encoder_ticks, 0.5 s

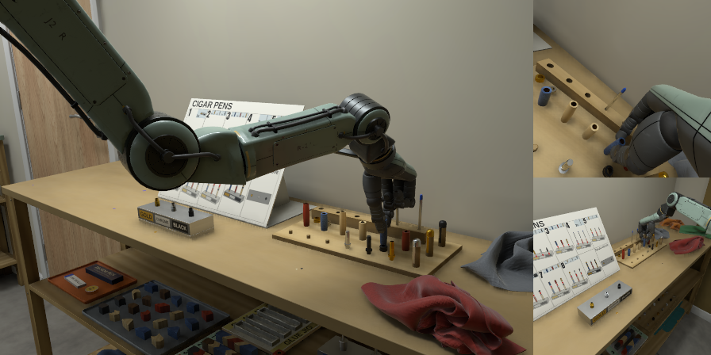R joints 1 26 72 19 -63 -31, 747 68 59, 4 2 -100, 89 45 4, 0, tips 19 42 148, 22 70 150, 8 52 86, -13 48 76. Torso joints 766. Camera 134 -702 414, 41 88 -26, 90 -43 -4
2057,2349,2862,2265,1328,1698,0,19,42,148,22,70,150,8,52,86,-13,48,76,766

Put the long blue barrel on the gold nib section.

2043,2329,2970,2244,1248,1742,0,21,56,144,23,56,145,8,53,80,-13,49,71,766
